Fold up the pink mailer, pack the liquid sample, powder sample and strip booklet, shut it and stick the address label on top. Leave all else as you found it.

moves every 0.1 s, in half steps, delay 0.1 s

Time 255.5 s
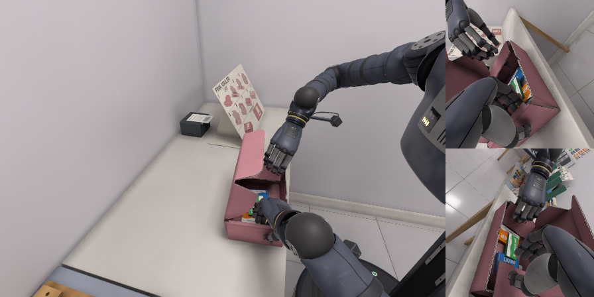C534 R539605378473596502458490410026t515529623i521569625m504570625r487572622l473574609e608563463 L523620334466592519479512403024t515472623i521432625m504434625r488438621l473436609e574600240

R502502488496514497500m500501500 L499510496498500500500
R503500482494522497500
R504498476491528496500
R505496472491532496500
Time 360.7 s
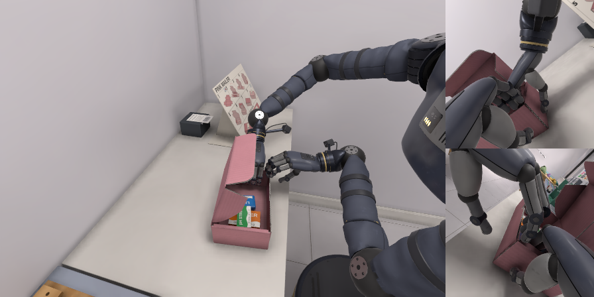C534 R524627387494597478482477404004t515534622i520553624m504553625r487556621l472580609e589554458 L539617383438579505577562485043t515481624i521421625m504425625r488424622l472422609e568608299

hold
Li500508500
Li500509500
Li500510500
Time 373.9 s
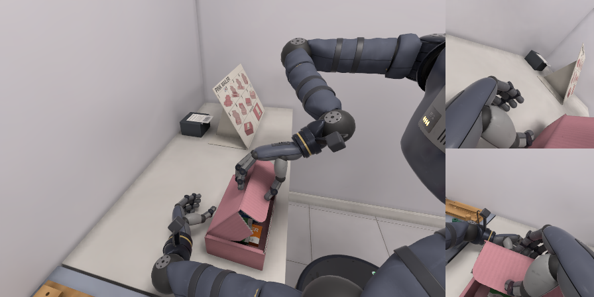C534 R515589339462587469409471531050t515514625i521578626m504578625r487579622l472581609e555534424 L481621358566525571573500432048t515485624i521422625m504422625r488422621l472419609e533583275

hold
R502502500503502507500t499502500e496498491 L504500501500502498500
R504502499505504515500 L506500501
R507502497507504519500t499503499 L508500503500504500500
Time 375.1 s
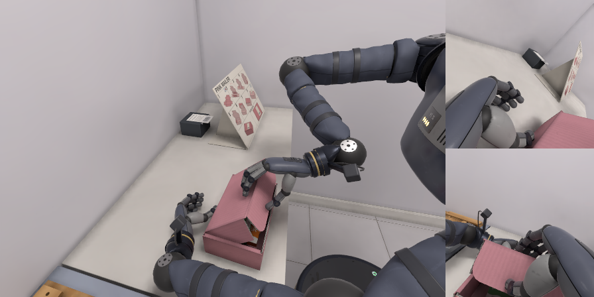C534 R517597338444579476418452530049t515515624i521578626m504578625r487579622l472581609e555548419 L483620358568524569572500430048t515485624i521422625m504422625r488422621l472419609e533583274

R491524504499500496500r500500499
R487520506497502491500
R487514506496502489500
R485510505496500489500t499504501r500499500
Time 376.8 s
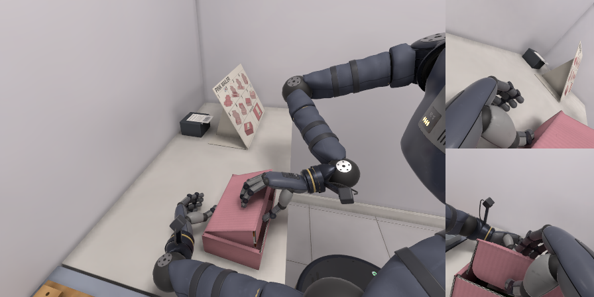C534 R516607339436574479424442528049t515515624i521578626m504579625r488579622l472581609e559563418 L483620358568524569572500430047t515484624i521422625m504422625r488422621l472419609e533583275

R496502501496504491500m500498500e520532512 Lt500504500
R494494501492504476500 Lt500504500
R494496501490504466500t500507500
R496500499491504462500 Lt500505500
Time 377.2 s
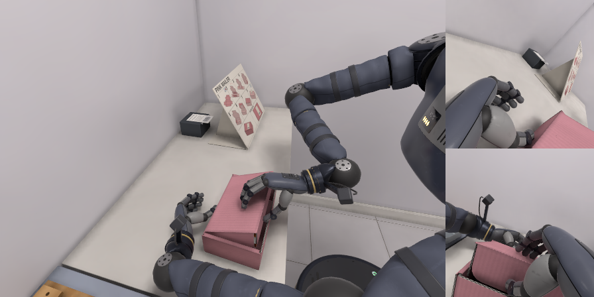C534 R516606338446581478417454533049t514515624i521578626m504578625r488580622l472581609e561566421 L483620358568524569572500430047t515484624i521422625m504422625r488422621l472419609e533583275

R496504499491502462500
R498508500491502462500r499496499e500490512
R496510501491502462500t501509499e498488510
R494510501491502462500e500490510
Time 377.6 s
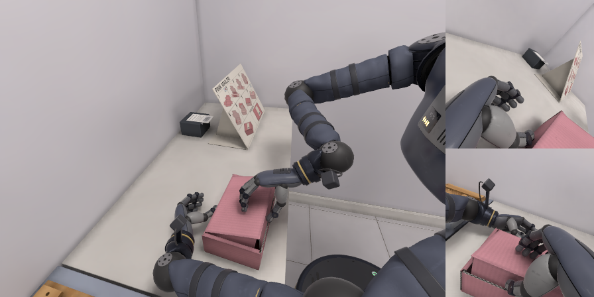C534 R517608338470591473409480536049t514515625i521578626m504578625r488580621l472581609e561564422 L483620358568524569572500430048t515485624i521422625m504422625r488422621l472419609e533584275

R496510501491502462500r499495500e501492508
R495512503491500462500t502509499r499494500e501492506
R494510501492500466500m500501500
R496508499495500473500t500497501
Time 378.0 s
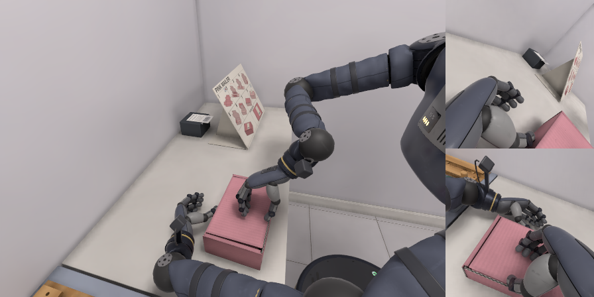C534 R517610338494595468407507537040t516523624i521578626m504577625r487576621l472581609e561562423 L483621358568524569572499430050t515487624i521422625m504422625r488422621l472419609e533583275

R498506498497500481500t500494501r500499500
R498504498500498488500t499494501r500500501 Lt500501500
R500502498501498492500t500496500r500502501
R500488498 L500500500t499500500
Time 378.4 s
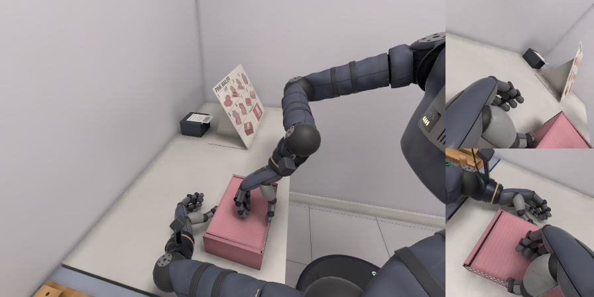C534 R517610338505595468408517536047t515517625i521578626m504578625r487575621l472581609e560561422 L483620358568524569572499430050t515487624i521422625m504422625r488422621l472419609e533583275

R500472500500500498500r500503501
R500460500r500502500 Lt500499500
R500462500 Lt500498500
R500478500
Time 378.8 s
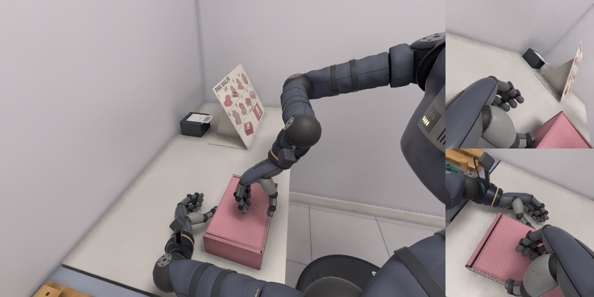C534 R517603338506595468408518536048t515516624i521578626m504578625r487578622l472581609e559558422 L483621358568524569572500430050t515486624i521422625m504422625r488422621l472419609e533583275

hold
R500498500
hold
hold
hold
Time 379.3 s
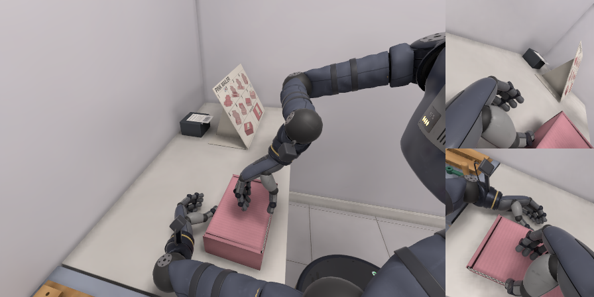C534 R517602338506595468408518536048t515516624i521578626m504578625r487578622l472581609e559558422 L483621358568524569572500430049t515485624i521422625m504422625r488422621l472419609e533583275

hold
R500500498
hold
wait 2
R518478522502496502500t500505500i500494500m500495500r500495500l500495500e506482525 L482486497501498506500t500492500i500508500m500508500r500508500l500507500
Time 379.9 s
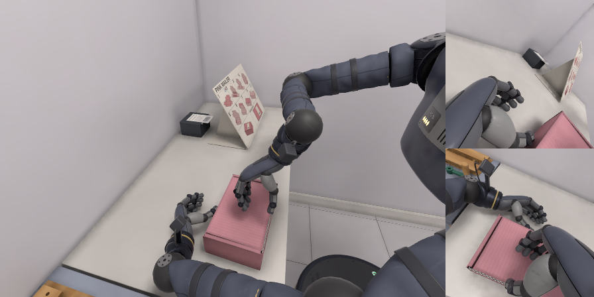C534 R517602338506595468408518536048t515516624i521578626m504578625r487578622l472581609e559558422 L483621358568524569572500430049t515485624i521422625m504422625r488422621l472419609e533583275

R535460541504490503500e514470547 L465470494500496512500t500496500i500501500m500501500r500505500l500506500
R535466543503482505500t500505500i500495500m500495500r500495500l500495500e521474555 L469456492498492520500t501486498i499506499m501503499r500505500l500506500
R526482535505472507500m500499500l500497500 L483452493499488528500t500496500i500504500m500505500r500505500l500506500
R521492528506468509500t500509498i500495499m500498499 L492452488498484532500t500497500i500504500m500504500
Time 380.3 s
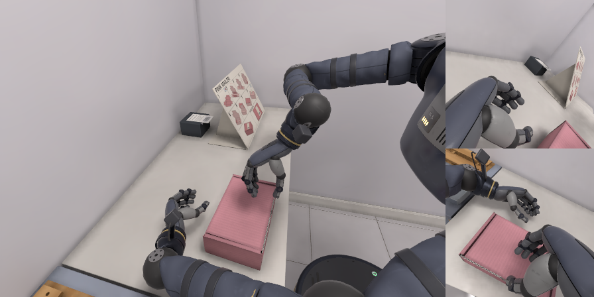C534 R523596346506596472404513524037t515521624i521572626m504573625r487573622l472575609e563553433 L477613357560534573575510434032t515475623i521428625m504427625r488429622l472427609e533581269

R518494526508468510500t500502500i500498500m500499500 L492452488498484532500t500499501i500503501m500504501
R517498528506468509500i500501500 L492454490500486533500i500504500m500503500
R517498529506468509500t500497501i500502500 L491458492500486533500t501490498i500505499
R517496528506468509500 L492466490498486532500t500499500i500502500m500502500
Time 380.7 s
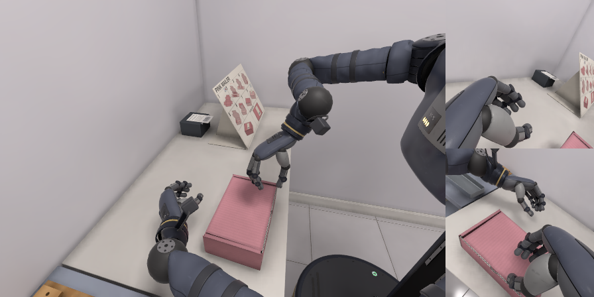C534 R527595352505597478400505501034t515523624i521571625m504572625r487572622l472574609e569550442 L474603355541547578577528443025t515472624i521433625m504432625r488432622l473430609e536581257

R518496526507468507500 L492470488499486530500t500493498i500503499m500502499
R518498526507468507500 L490474488501486531500t499504501i500499501m500501500
R517498528506468509500e536478539 L490478488500486533500
R517496528506468509500 L490482488498484532500
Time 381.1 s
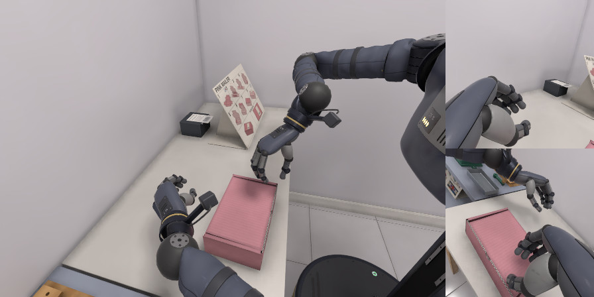C534 R531595358503599484403499476034t515523624i521571625m504572625r487572622l472574609e576547450 L471598352520555581574546450024t515471624i521433625m504433625r488432622l473430609e539582251

R519496528506468509500 L492486488498484532500
R518496526506468509500 L490490488498486532500
R518498526506468509500 L490490488499486530500
R517498528507468507500 L490490490499486530500e519516493
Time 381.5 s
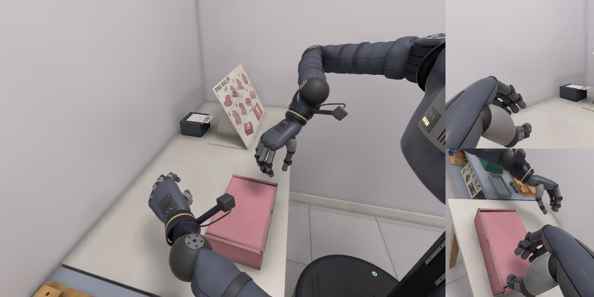C534 R534594364499599490412494453034t515523624i521571625m504572625r487572622l472574609e584543457 L468595350497559581566562458025t515473624i521433626m504433625r488432622l473430609e544585248

R517496528507468507500 L490490490498486532500e522522500
R519496528506468509500 L490488490500486533500e527530509
R518498526504470509500 L492490490500486533500
R509498516503482505500 L490490490498486532500
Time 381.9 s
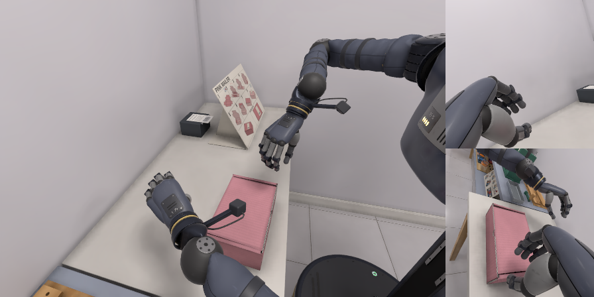C534 R538593370494600493426491434034t515523624i521571625m504572625r487572622l472574609e593539463 L465593347474556579553576463025t515473624i521433626m504433625r488432622l473430609e549590249

L490490490498486532500
L490490490498486532500
R500500498500500500500 L490492490498486532500
L490492490500486533500
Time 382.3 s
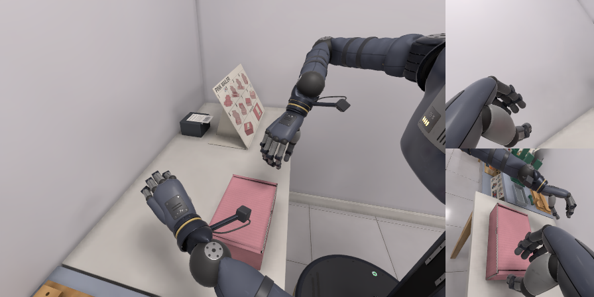C534 R538593371494600494427491432034t515523624i521571625m504572625r487572622l472574609e593539463 L462590345453548574537587467025t515473624i521433626m504433625r488432622l473430609e557599257

L490492490499486530500
L493496493499490518500
hold
hold
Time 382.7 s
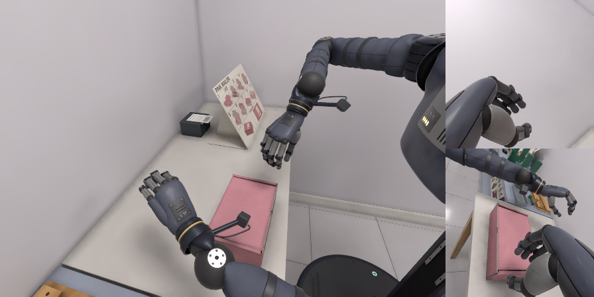C534 R539593371494600494427491432034t515523624i521571625m504572625r487572622l472574609e593539463 L460589343442541570526591468025t515473624i521433626m504433625r488432622l473430609e562605265

hold
L500498502
R500492500e500490500 L500490502e498490498
R500476500e500474500 L500476500e498476498
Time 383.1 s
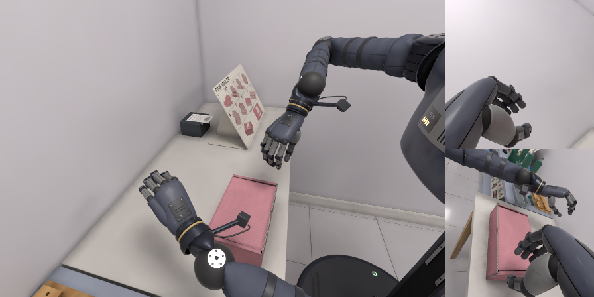C534 R539593371494600494427491432034t515523624i521571625m504572625r487572622l472574609e593538463 L460589343442541570526591469025t515473624i521433626m504433625r488432622l473430609e561604265

R500460500e500462500 L500460498e498462498
R500450500e502454500 L502450500e497456495
R502450500e500454500 L502448500e495454493
R502454500e500456500 L500454500e497456495
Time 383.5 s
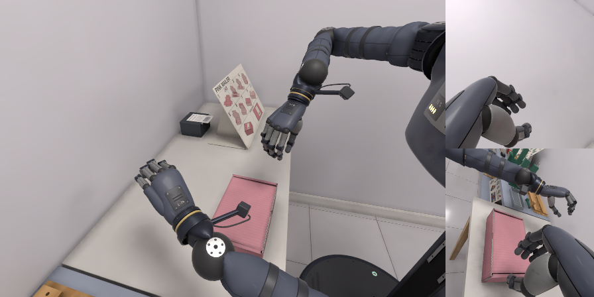C534 R539583371493600494428491432034t515523624i521571625m504572625r487572622l472574609e593529463 L460578343442541570526591469025t515473624i521433626m504433625r488432622l473430609e561595264

R500460500e500458500 L500460500e500458500
R500458500e500458500 L500458500e500458500
R500460500e500460500 L500460500e502460502
R500460500e500460500 L500460500e502460502
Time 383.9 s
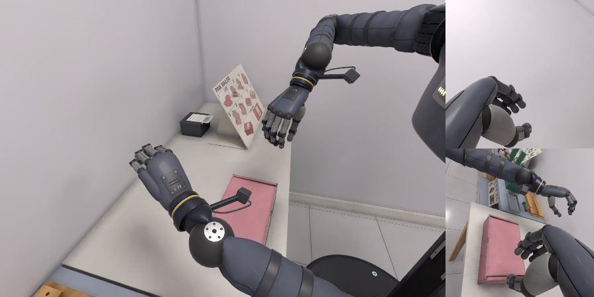C534 R539573371494600494427491432034t515523624i521571625m504572625r487572622l472574609e593520463 L460569343442541570526591469025t515473624i521433626m504433625r488432622l473430609e560586263

R500466500e500462500 L500466500e503462505
R500476500e500470500 L500476498e507468507
Le505486505
hold
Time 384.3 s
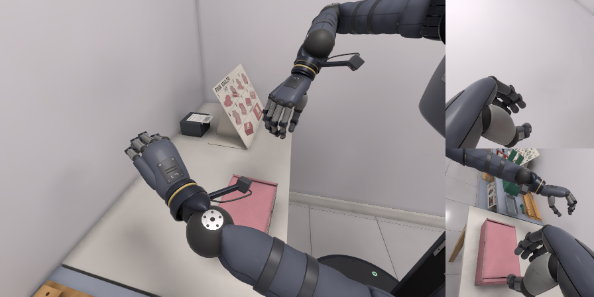C534 R539568371494600494427491432034t515523624i521571625m504572625r487572622l472574609e593514463 L460564343442541570526591469025t515473624i521433626m504433625r488432622l473430609e561579265

L500500502
hold
hold
B501500498
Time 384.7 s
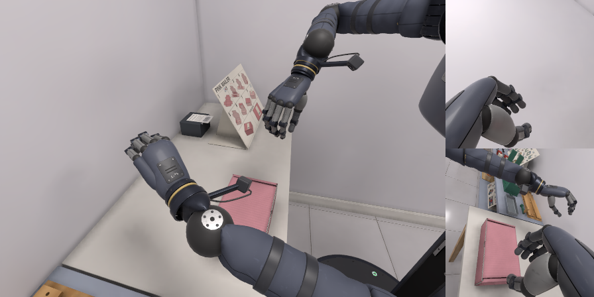C534 R538568371494600494427491432034t515523624i521571625m504572625r487572622l472574609e593514463 L460564343442541570526591469025t515473624i521433626m504433625r488432622l473430609e561580265

B506500491
B514500478
L497502504 B522499464
R495502505 L495504507 B530499451
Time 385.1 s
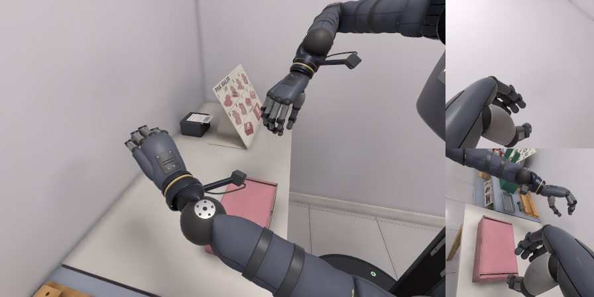C534 R536568378493600495423491436034t515523624i521571625m504572625r487572622l472574609e596514467 L456564355446541574524591467025t515473624i521433626m504433625r488432622l473430609e552580271

B536498442
L499502506 B541498434
R502500502 L501500504 B545497429
B547497426
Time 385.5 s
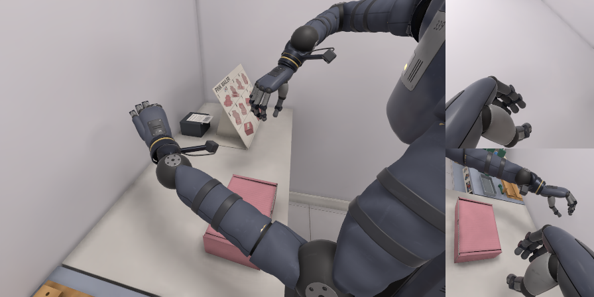C534 R531568402492600496413491452034t515523624i521571625m504572625r487572622l472574609e607514477 L448564395461541583518591463025t515473624i521433626m504433625r488432622l473430609e526580294

B547497426
B545497429
B541497433
B536498442
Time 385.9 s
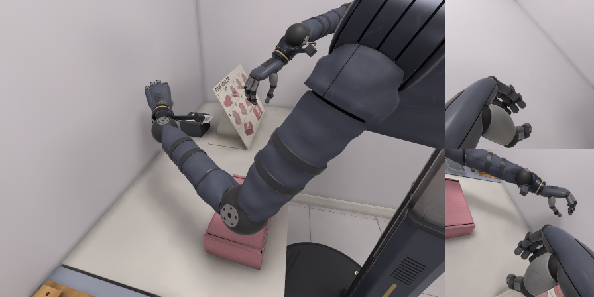C534 R531568430492600497404491472034t515523624i521571625m504572625r487572622l472574609e622514486 L448565442480541589509591460025t515473624i521433626m504433625r488432622l473430609e503580325

B530498453
R501498496 L501496494 B523499464
B514499478
L499498494 B506499492
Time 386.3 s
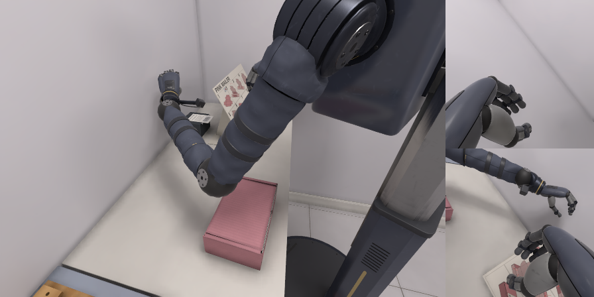C534 R533569445491600498402491483034t515523624i521571625m504572625r487572622l472574609e630514490 L452564465491541591505591459025t515473624i521433626m504433625r488432622l473430609e493580343

R499498494 L499498492
hold
R500498498
hold
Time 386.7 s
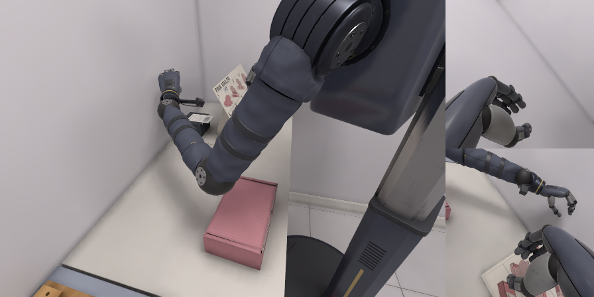C534 R533568444491600499402491483034t515523624i521571625m504572625r487572622l472574609e630514490 L452564464491541591504591459025t515473624i521433626m504433625r488432622l473430609e493580343

hold
hold
hold
L524532492
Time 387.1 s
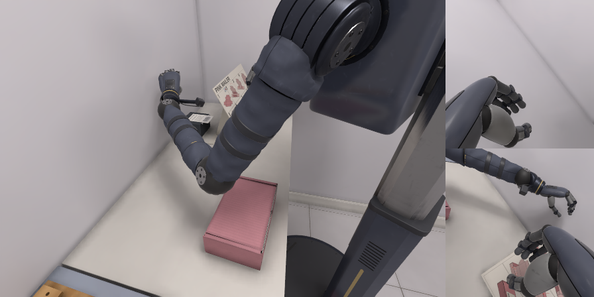C534 R533568444491600499402491484034t515523624i521571625m504572625r487572622l472574609e630514490 L452564465491541591504591459025t515473624i521433626m504433625r488432622l473430609e493580343

L545566486502502500500
L556582484502504500500
L555580486502504500500
L551580485e565520498
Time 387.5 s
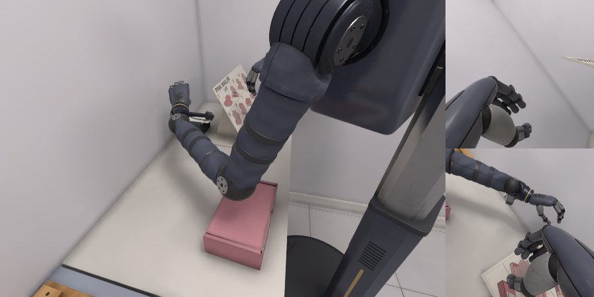C534 R533568444491600499402491484034t515523624i521571625m504572625r487572622l472574609e630514490 L463580462493540591503592460025t515473624i521433626m504433625r488432622l473430609e509586343

L550578485502502500500e557514498
L542574491e550510505
L535568498500502500500e540508513
L530562503e529504519
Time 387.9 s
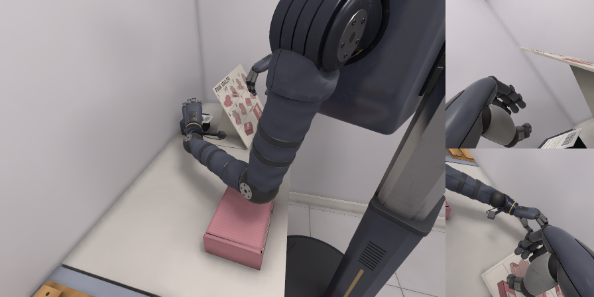C534 R533568444491600499402491484034t515523624i521571625m504572625r487572622l472574609e630514490 L472596460493539592502592461025t515473624i521433626m504433625r488432622l473430609e520589344

L523558506e522500522
L521558508e516498525
L517554507e510498524
L511532506
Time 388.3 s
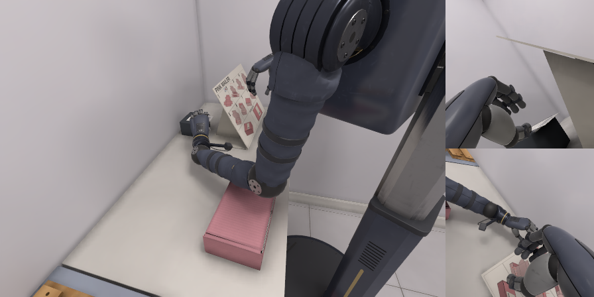C534 R533568444491600499402491484034t515523624i521571625m504572625r487572622l472574609e630514490 L477608461494539592503592461025t515473624i521433626m504433625r488432622l473430609e524589349

hold
hold
hold
hold
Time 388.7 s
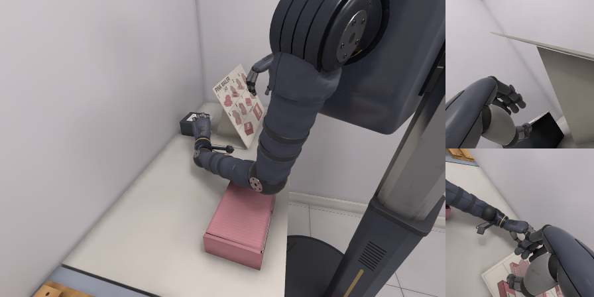C534 R533568444491600499402491484034t515523624i521571625m504572625r487572622l472574609e630514490 L478610462494539592503592461025t515473624i521433626m504433625r488432622l473430609e524589350

hold
L498500498
hold
hold
L498500500
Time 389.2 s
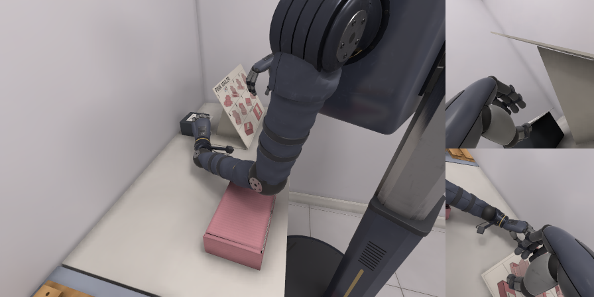C534 R533568444491600499402491484034t515523624i521571625m504572625r487572622l472574609e630514490 L477610461494539592502592461025t515473624i521433626m504433625r488432622l473430609e524589350

hold
L499502504
L498508522e485496518
L499514540e474490534
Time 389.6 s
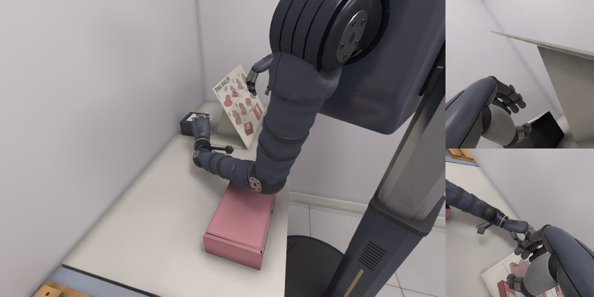C534 R533568444491600499402491484034t515523624i521571625m504572625r487572622l472574609e630514490 L477611463494539592502592461025t515473624i521433626m504433625r488432622l473430609e523588351

L497516548e470486541
L498514546e470486541
L501508541e473486536
L500504535e476486532
